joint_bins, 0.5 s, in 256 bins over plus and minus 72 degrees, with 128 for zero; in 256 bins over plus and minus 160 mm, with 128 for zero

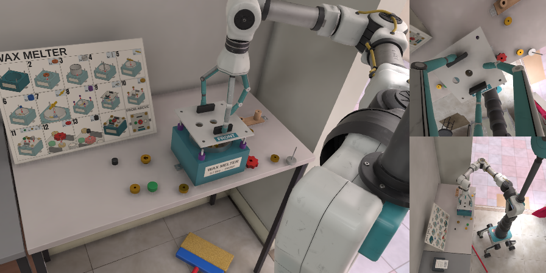R joints 100 70 -91 111 -87 94 31, 447 -300 168, 0 0 -100, -98 -17 0, 90, tips 0 -65 199, 18 10 196, -58 36 199. Torso joints 316. Base. Camera 0 390 753, 45 -63 -64, -74 -66 13

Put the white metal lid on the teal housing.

126 127 127 128 126 128 129 109 128 128 128 128 128 128 128 128 128 128 128 128 128
